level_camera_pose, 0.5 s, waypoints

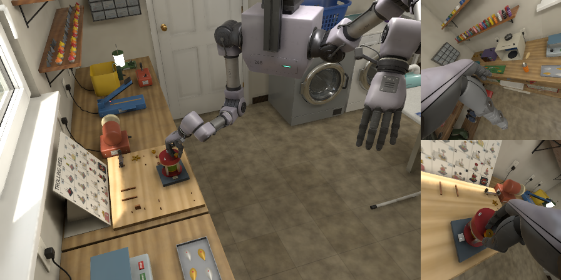R -228 973 1241, 1 100 0, -88 1 47, 18, tips 15 28 125, 22 62 126, 5 61 125, -12 43 56, -28 40 51. L 347 492 682, 0 100 0, 48 0 88, 96, tips 15 12 123, 26 -105 124, 5 -106 125, -16 -106 122, -40 -102 103. Base. Camera 1127, -4 59 81, 100 7 0
R443743560501600500412501547018t500500500i500500500m500500500r500500500l500500500 L587623420500600500548500588096t500500500i500500500m500500500r500500500l500500500 B500500500

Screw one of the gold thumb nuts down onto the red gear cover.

R443743560500600500415500448032t500496500i501511499m500508500r500497509l500498506
